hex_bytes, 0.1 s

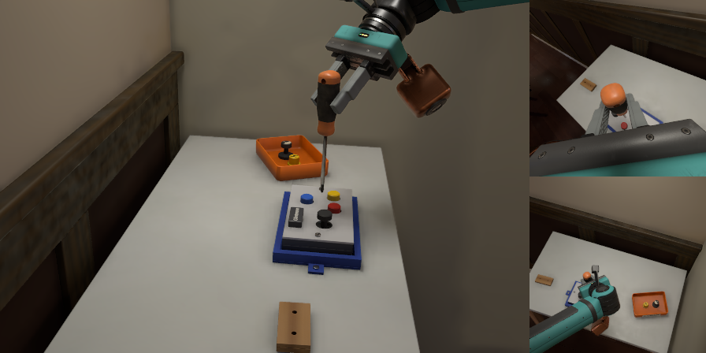R 102 248 813, -58 66 -48, -64 0 77, 30. Camera 470, 1 42 91, 100 -3 0

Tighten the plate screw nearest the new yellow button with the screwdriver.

77F89C7C3769803887FFF
